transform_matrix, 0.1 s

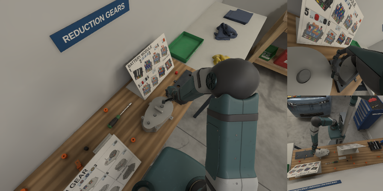R 450 353 76, 2 2 -100, 76 65 2, 0, tips 12 36 107, 24 54 109, 7 44 72. Base. Head 38 59. Camera -6 215 841, 40 32 -86, 62 -79 0
matrix: -0.648 0.761 0.015 0.450 0.761 0.648 0.015 0.353 0.002 0.021 -1.000 0.076; gripper: 0.000; thumb: 0.012 0.036 0.107; index: 0.024 0.054 0.109; middle: 0.007 0.044 0.072
base: 0.000 0.000 0.000
head: 0.667 1.031

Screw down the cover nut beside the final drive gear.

matrix: -0.649 0.761 0.015 0.450 0.761 0.649 0.015 0.354 0.002 0.021 -1.000 0.075; thumb: 0.019 0.040 0.104; index: 0.020 0.050 0.106
